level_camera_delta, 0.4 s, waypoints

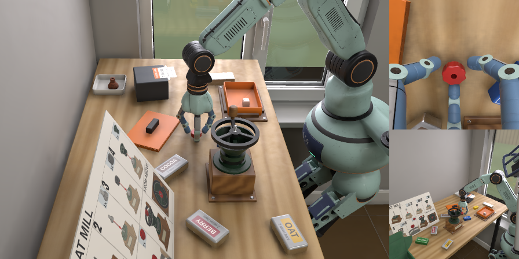R 25 774 1038, 1 100 0, 88 -1 -47, 42, tips 0 -29 146, 25 14 146, -25 15 146. Base. Camera 792, 2 59 81, 100 -3 0

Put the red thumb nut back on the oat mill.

R500500500500500500491t500504500i496498500m504498500 B500500500
